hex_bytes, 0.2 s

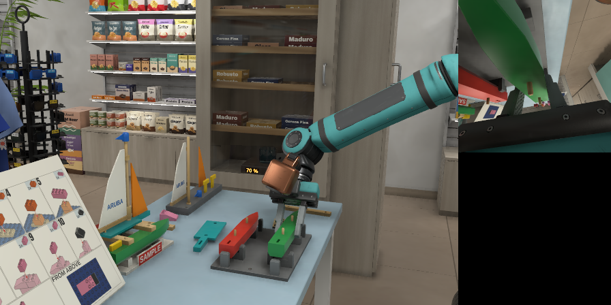R 141 431 1122, -22 77 -60, 94 0 -34, 35. Base. Camera 1258, 0 21 98, 100 -1 0

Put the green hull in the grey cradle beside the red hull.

82A803836800800800FFF800800800
